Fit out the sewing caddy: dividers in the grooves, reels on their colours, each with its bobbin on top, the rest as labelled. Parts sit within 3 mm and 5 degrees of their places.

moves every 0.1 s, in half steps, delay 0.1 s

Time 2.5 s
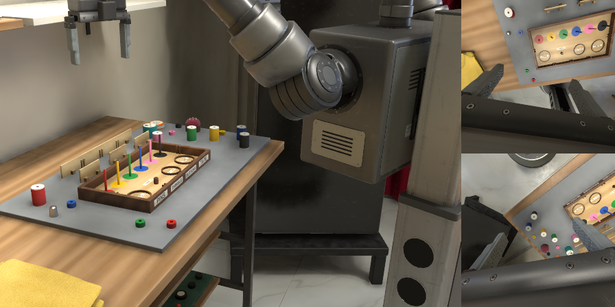C520 R518552593500600500430500429110e587466586 L431551520500600500570500571110e466482468

hold
B500500503
B500500510
B500500520
B500500531
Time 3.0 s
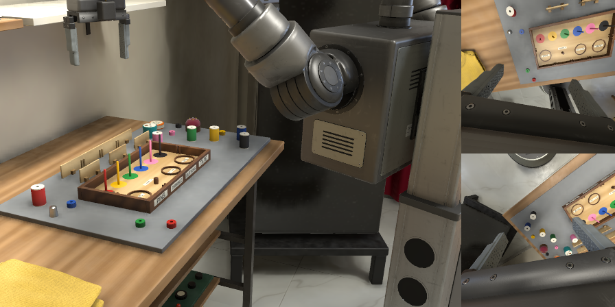C520 R516552591500600500432500427110e585466586 L430550516500600500568500573110e467482465

L499500496 B500500541
R499500496 B500500550
L501500496 B500500557
R499500498 B500500564
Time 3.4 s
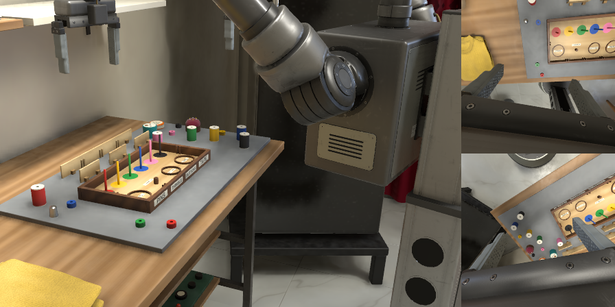C520 R506552581500600500441500419110e577466585 L430551497500600500559500581110e471482453

B500500570
B500500576
R499498498 L501500497 B500500579
B500500583
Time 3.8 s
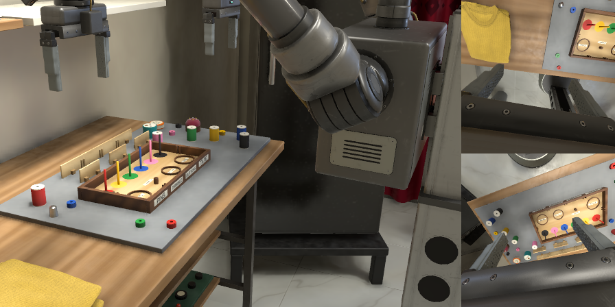C520 R490552559500600500461500408110e557466579 L436551459500600500539500592110e489482424

L501498497 B500500584
R502500499 B500500583
B500500582
B500500580
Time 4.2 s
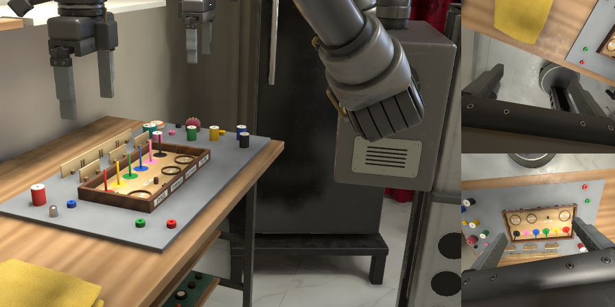C520 R481552536500600500482500402110e544466571 L450551427500600500518500598110e505482407

L501500502 B500500576
B500500570
B500500563
B500500557
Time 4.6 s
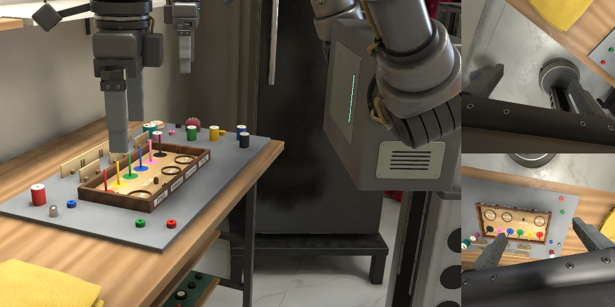C520 R476552509500600500506500400110e528466557 L472551396500600500494500600110e534482388

L499498504 B500500549
B500500540
R501500502 B500500530
R499500504 L499500503 B500500520
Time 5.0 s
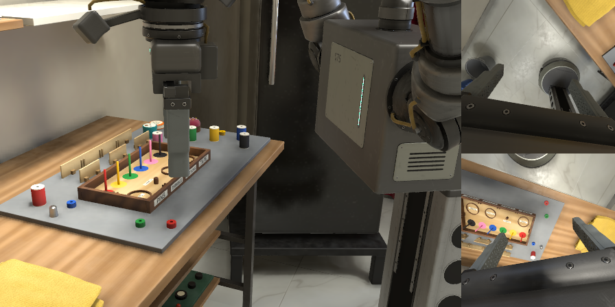C520 R477552495500600500518500402110e522466549 L486551382500600500482500598110e549482382

L497500503 B500500510
R499500504
hold
hold
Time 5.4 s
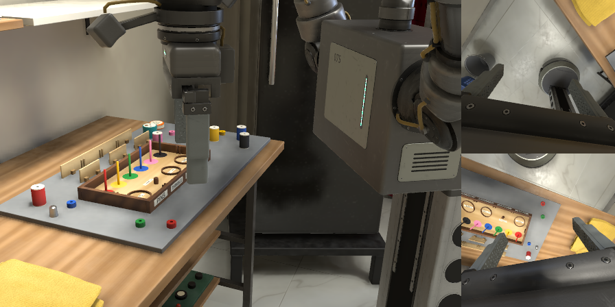C520 R477552494500600500520500402110e521466548 L488551381500600500480500598110e551482381

hold
R497512505500508500460e485506507
R493526511501516502460e471512514
R487534519501526502460e457518523
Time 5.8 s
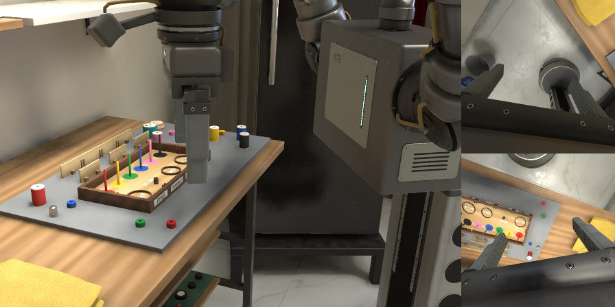C520 R477553494500600500516500401105e520466548 L488551381500600500480500598110e551482381

R483532525501534504460e458518525
R482528527501540504460e456520527
R482524529501542504460e463518527
R482522527499542504466
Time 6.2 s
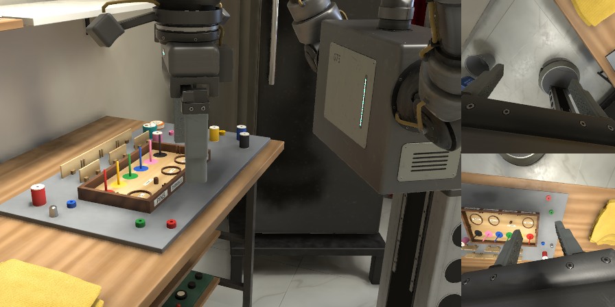C520 R473560500498600501488501401042e510471554 L488551381500600500480500598110e551482381

R482520527499542504500e472516524
R482520527499542504500e467522526
R482520529499542504500
R482520529499540504500
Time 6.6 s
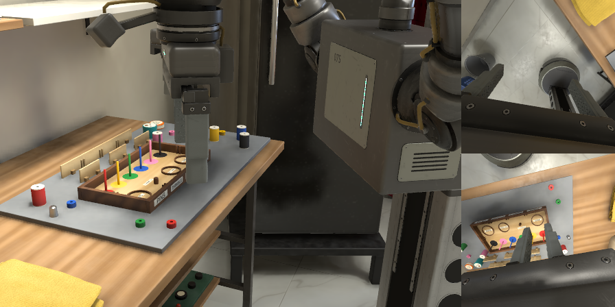C520 R469564505495600502463500407022e505473558 L488551381500600500480500598110e551482381

R482518527499540504500
R484518527499542504500
R482518527499542504500
R482518529499542504500
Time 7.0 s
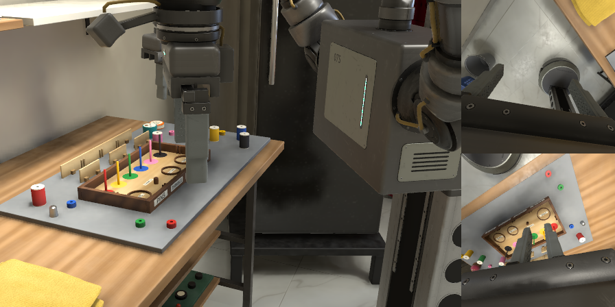C520 R465568511493600503435497424022e500477563 L488551381500600500480500598110e551482381

R482516529497540505500
R482516527497540505500
R482516527497540505500e475524525
R482516527497542505500e474526528
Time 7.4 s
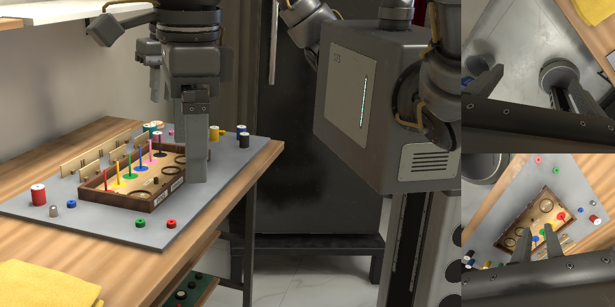C520 R462571516491599504418494443022e498479567 L488551381500600500480500598110e551482381

R482516527497542505500
R482516529497542505500
R484516529497540505500
R484516527496540506500
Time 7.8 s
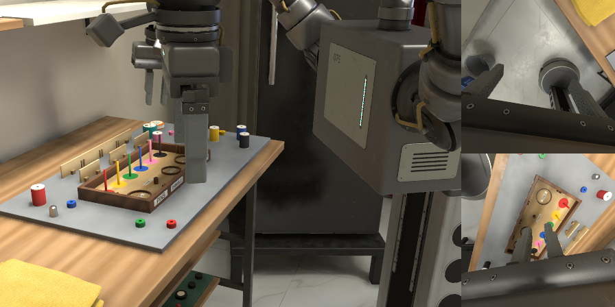C520 R458575523488599505404490473022e493484573 L488551381500600500480500598110e551482381

R482516527496540506500
R482514527495540504500
R482514527495542504500
R482516527496542506500
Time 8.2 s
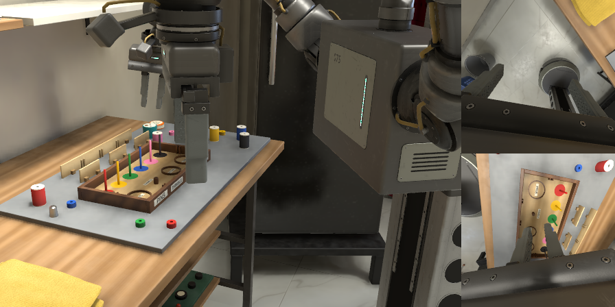C520 R454577527487599505401487498022e491486576 L488551381500600500480500598110e551482381

R482516527496540506500
R482514527496540506500e485524524
R482514527495540504500e482528527
R482516529495540504500
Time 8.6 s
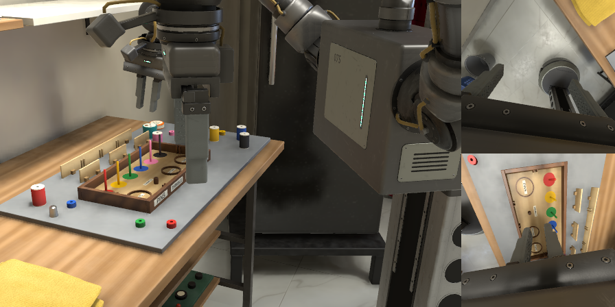C520 R451581533485599506405484527022e489490580 L488551381500600500480500598110e551482381

R482514529494540506500
R484514527494540506500
R484514527495542504500
R482514527495542504500
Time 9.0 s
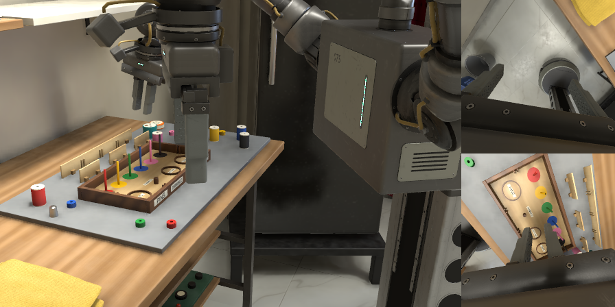C520 R447584539483598506418482554022e486495586 L488551381500600500480500598110e551482381

R482516527494540506500
R482514527494540506500
R484514529493540504500
R482514529493542504500
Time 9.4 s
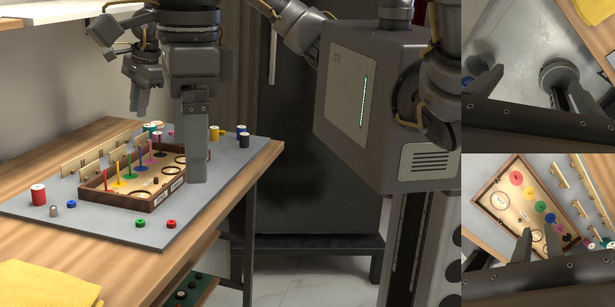C520 R443587544482598507437483576022e485498589 L488551381500600500480500598110e551482381

R482516527493542504500
R482514527494540506500e499512515
R484514527494540506500e499510517
R484514527493540504500e499512517
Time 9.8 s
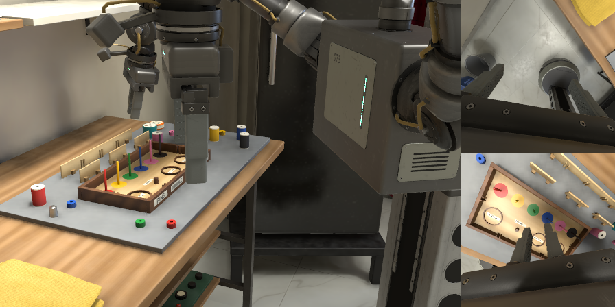C520 R440590550480598508462485591022e484502593 L488551381500600500480500598110e551482381

R482514527493540504500
R482514529491540505500
R482514527491540505500
R482514527491540505500
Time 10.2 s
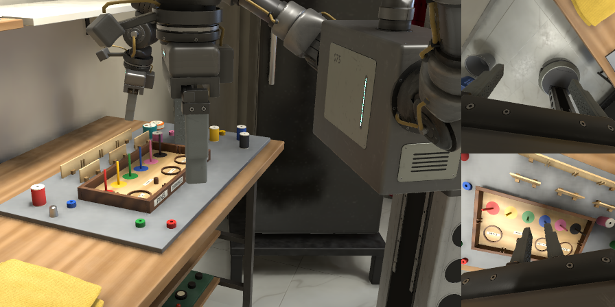C520 R436593555480598508490490599022e484505597 L488551381500600500480500598110e551482381

R482516527493540504500
R484514527493540504500
R484514527492542507500
R484514527492540507500
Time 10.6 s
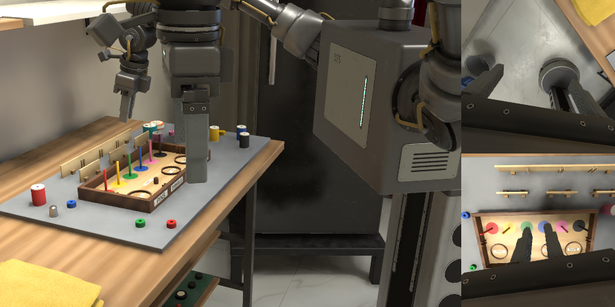C520 R432596561479597508519496598022e483509600 L488551381500600500480500598110e551482381

R482516529491540505500
R482516529491540505500
R484516527491540505500e499512511
R482514527491540505500
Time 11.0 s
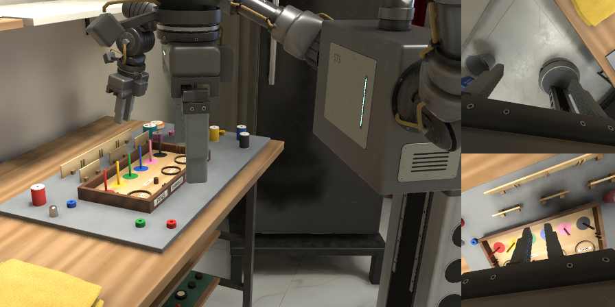C520 R428600567477597508549504587022e483513605 L488551381500600500480500598110e551482381

R482512527491540505500
R484514527491540505500
R484516527491540505500
R484516527491540503500
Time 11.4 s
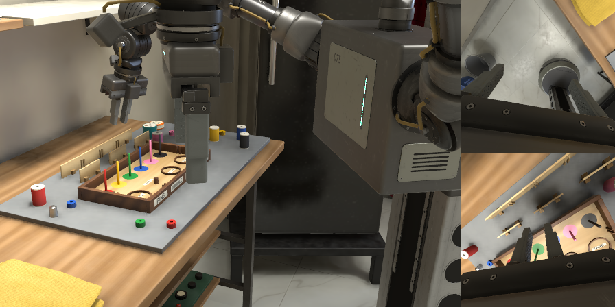C520 R425602572477597509569510572022e482516606 L488551381500600500480500598110e551482381

R482516527491540503500
R482516529491540505500
R482516527491540505500
R482516527491540505500
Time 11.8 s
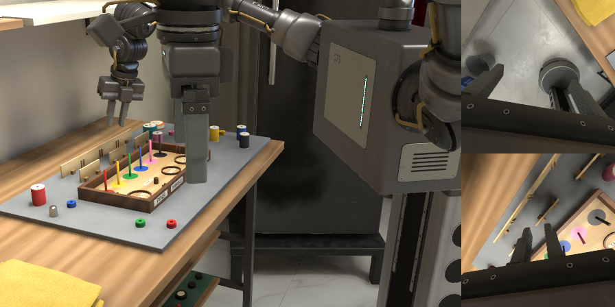C520 R422605578476597509586516548022e482520609 L488551381500600500480500598110e551482381

R484516527491540505500
R484516527491540505500
R484518527491540505500e501514508
R482518527491540505500e497514503
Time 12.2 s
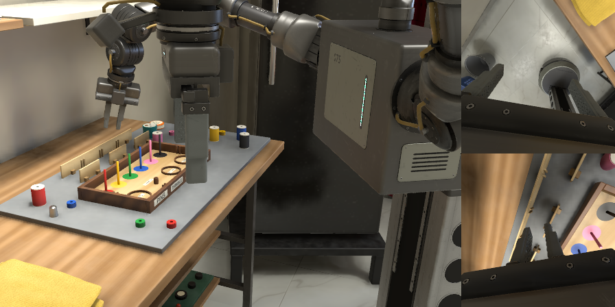C520 R418609584476597509596522517022e482525611 L488551381500600500480500598110e551482381

R482518529491540503500e500514506
R484520529489540504500
R484522527489540506500
R484524527491540505500
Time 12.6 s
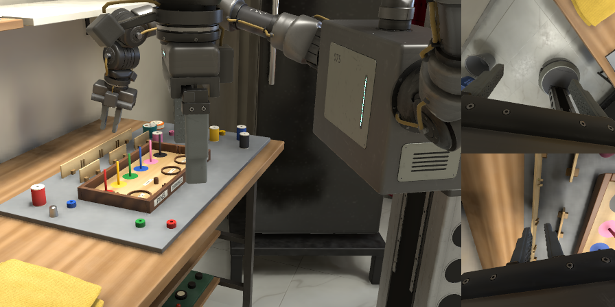C520 R414613589476597509597525492022e481527612 L488551381500600500480500598110e551482381

R483524525491536505500
R487524519492528503500
R492522513494522502500
R496514508
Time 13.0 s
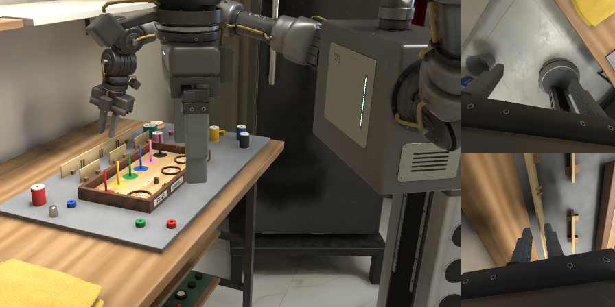C520 R411618594476597509591526466022e480533613 L488551381500600500480500598110e551482381

hold
hold
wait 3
R499500498
hold
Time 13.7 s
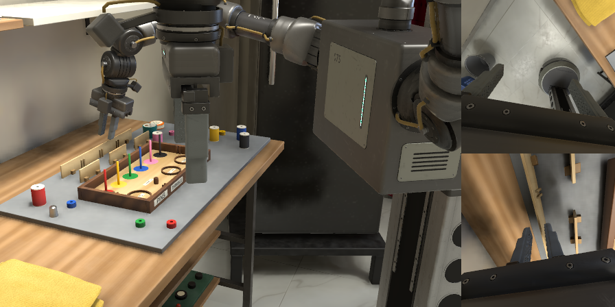C520 R411619594476597509590526465022e480534613 L488551381500600500480500598110e551482381

hold
hold
R499520496
R496538495499500498500
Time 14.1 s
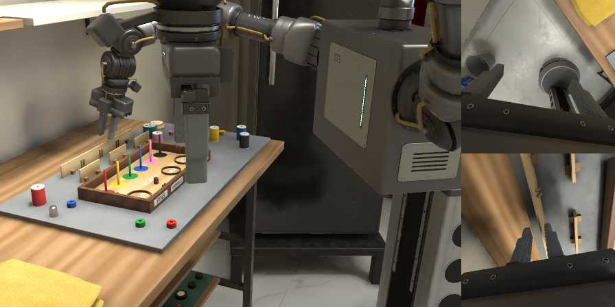C520 R411620594476597509590526465022e480534612 L488551381500600500480500598110e551482381

R497538497497500491500
R497524499494500481500
R500518500489500474500
R502520499489500472500
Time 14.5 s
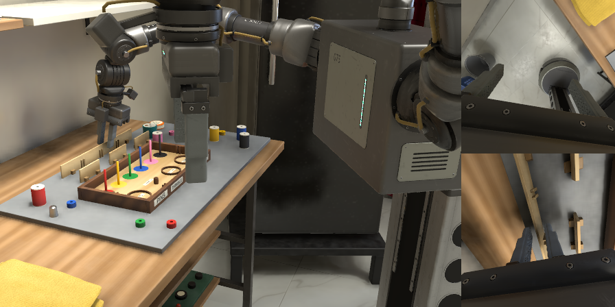C520 R410626593484599506592517464022e477538608 L488551381500600500480500598110e551482381

R500518500490500476500
R499514498494500483500
R500508500497500491500
hold
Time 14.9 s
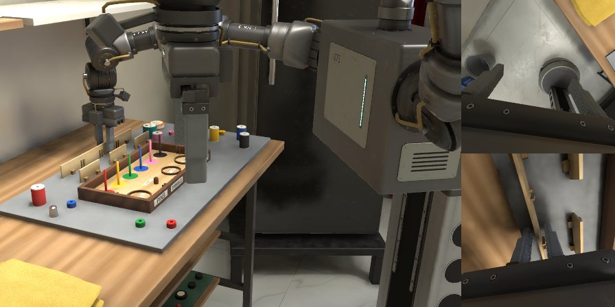C520 R410630593500600500593500464022e471543594 L488551381500600500480500598110e551482381

hold
R500498500501500502478
hold
hold
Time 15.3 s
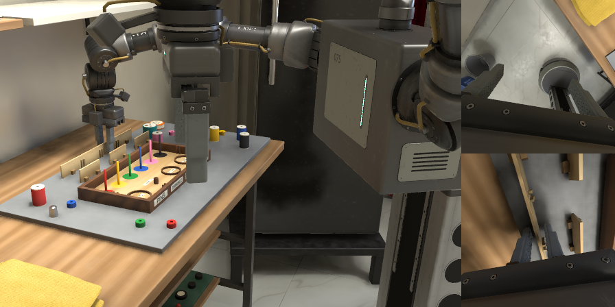C520 R410629593500600500593500464014e471543595 L488551381500600500480500598110e551482381

hold
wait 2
R500498500
R500488500
R500478500501500504500
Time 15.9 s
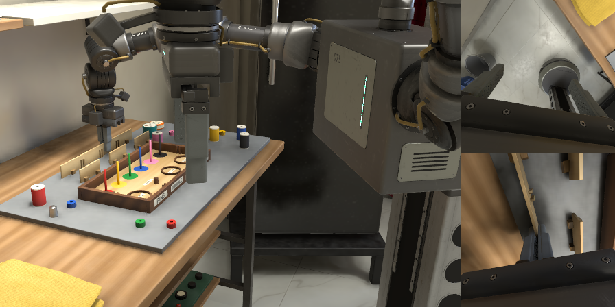C520 R410629593500600500593500464003e471543595 L488551381500600500480500598110e551482381

R501478502504500511500
R503484501509500520500
R501488502511500528500
R500488500511500532500
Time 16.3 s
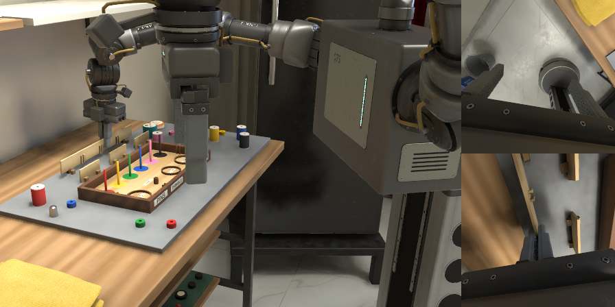C520 R410625593490599505593511464003e476539605 L488551381500600500480500598110e551482381

R499488498510500530500e531484553
R503488497508500525500
R514480487505498515500
R528470476
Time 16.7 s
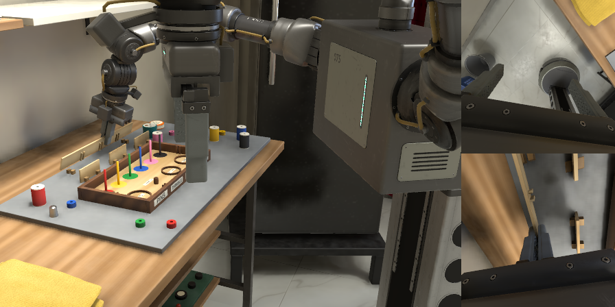C520 R411623593471595511588531465003e481536615 L488551381500600500480500598110e551482381

R549462458499500498500
R567460442497500492500
R580460431496498489500
R585464427495498485500e503464491
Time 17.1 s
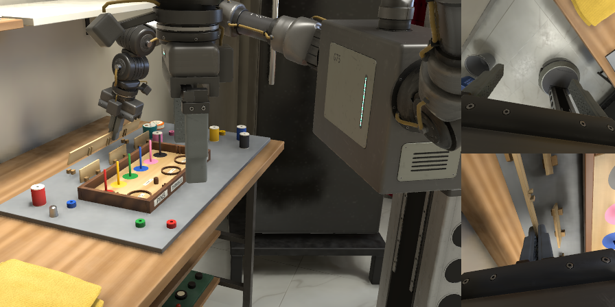C520 R421615583472595510589530466003e483531616 L488551381500600500480500598110e551482381

R589470426492498482500e502452480
R591478425490500476500e499458477
R593486424487500473500e495468474
R586498429486498471500e494476477
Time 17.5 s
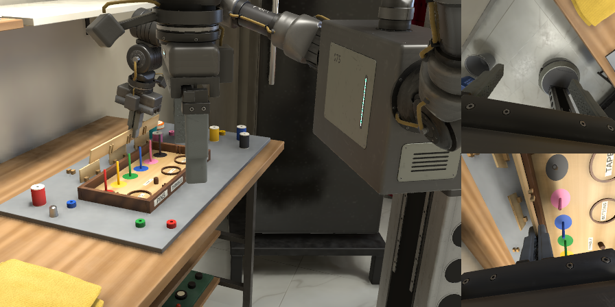C520 R437610570481598505592519466003e483524613 L488551381500600500480500598110e551482381

R564516447487498475500e491494480
R541534465492498482500
R520546485
R506546494499500496500
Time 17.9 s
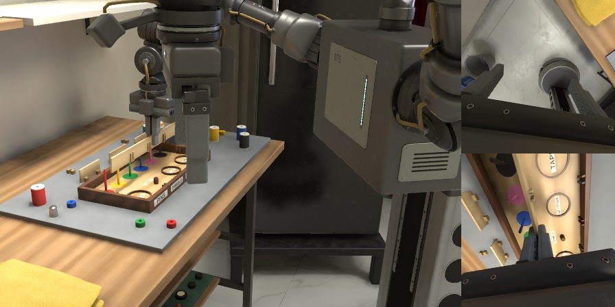C520 R451613559497600498594502466003e482523610 L488551381500600500480500598110e551482381

R502530499
R500512500
hold
hold
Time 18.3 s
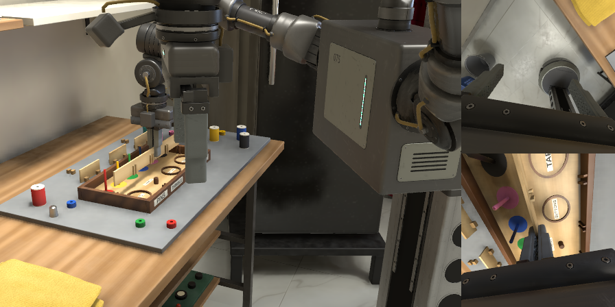C520 R451619559499600498594500466003e480526609 L488551381500600500480500598110e551482381

hold
R499500498
R501500496
R501500496
R499502498
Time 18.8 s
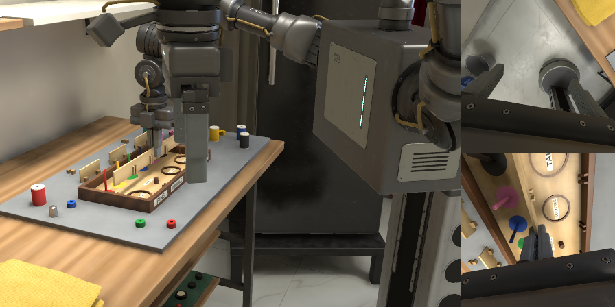C520 R451619558499600498594500466003e480527609 L488551381500600500480500598110e551482381

R500508500
R501512502
R501510502
R501506504
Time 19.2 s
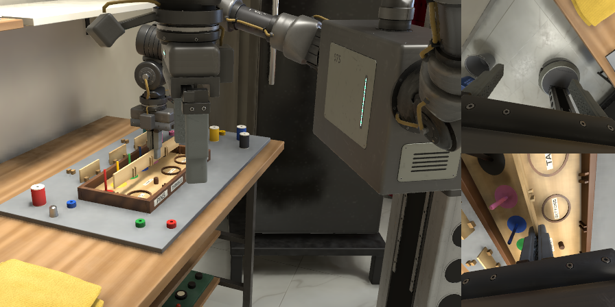C520 R451621558499600498594500466003e479528609 L488551381500600500480500598110e551482381

R501504504
R503506501
R500508500502500499500
R499510498504500499500
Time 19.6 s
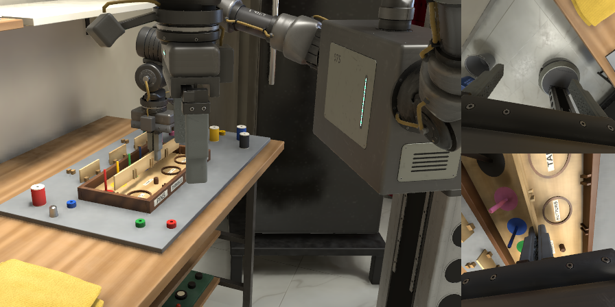C520 R451622559499600497594500466003e479528609 L488551381500600500480500598110e551482381

R499514498
R501518497502500499500
R500518500
R500514500
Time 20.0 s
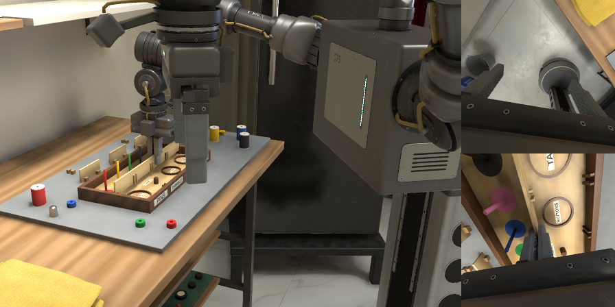C520 R451625558500600500594500466003e478530607 L488551381500600500480500598110e551482381

R500510500
R500508500
hold
hold
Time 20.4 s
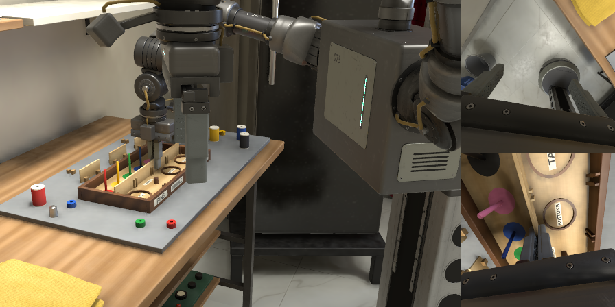C520 R451627558500600500594500466003e477531607 L488551381500600500480500598110e551482381

hold
R500502500500500500511
hold
hold
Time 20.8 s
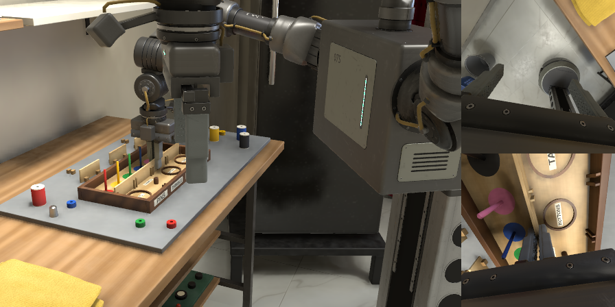C520 R451628558500600500594500466014e477532607 L488551381500600500480500598110e551482381

hold
R500496500
R500478500
R500458500e509468501
R499440498
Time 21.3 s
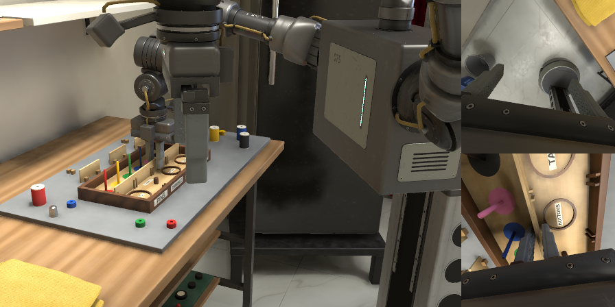C520 R451625558500600500594500466014e478529607 L488551381500600500480500598110e551482381

R493432498500500500508
R471440495
R444456489
R419478485
